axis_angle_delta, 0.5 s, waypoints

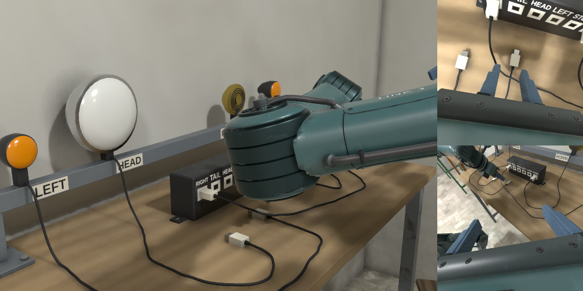R 299 -287 244, 53 69 -50, 80 -60 2, 110. L 499 56 66, 52 -2 -85, 0 -100 2, 35. Camera 85 744 361, 60 -76 -26, -79 -61 -1

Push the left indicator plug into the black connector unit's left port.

right rotation: -0.05 -0.06 -1.00 0.1
left position: 3.0 -1.0 -4.9; rotation: 0.17 0.24 -0.96 1.9; gripper: 3.2
